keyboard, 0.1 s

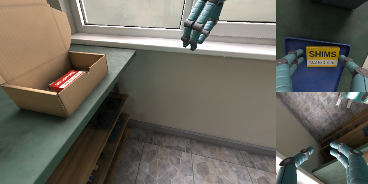R 157 93 344, -11 99 11, -74 -1 -68, 43, tips 0 -31 146, 12 30 147, -12 29 147. L -632 211 75, 5 100 -2, 98 -5 -17, 93, tips 0 53 146, 12 -57 147, -12 -57 147. Base. Head -27 38. Camera 1034, 0 62 79, 100 0 0

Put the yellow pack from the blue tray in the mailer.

R> x1 L> a1 j1 x4 thumb 0 -2 0 index 0 2 0 middle 0 2 0
